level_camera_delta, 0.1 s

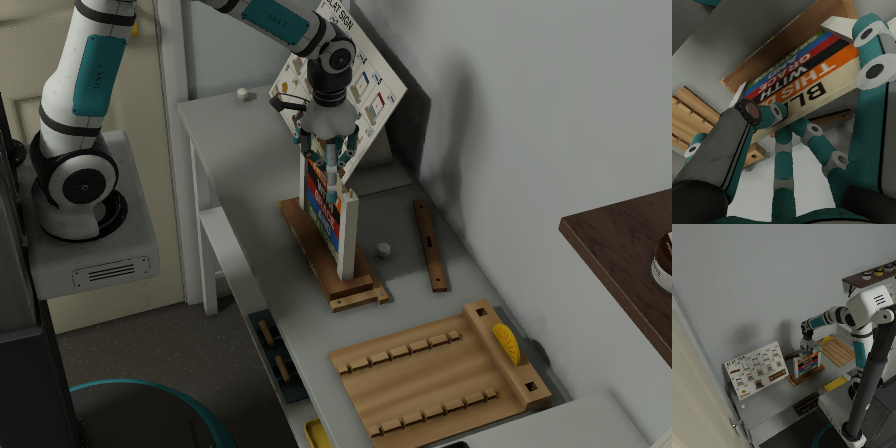R 32 1126 1355, 2 100 0, 93 -2 38, 4, tips 0 -9 146, 89 -29 145, 6 8 146, -6 8 146, -90 -29 145. Base. Camera 1360, 3 69 73, 100 -4 0

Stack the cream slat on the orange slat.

R500501501500500500499t500499500i501500500m500501500r500501500l500500500 B500500500
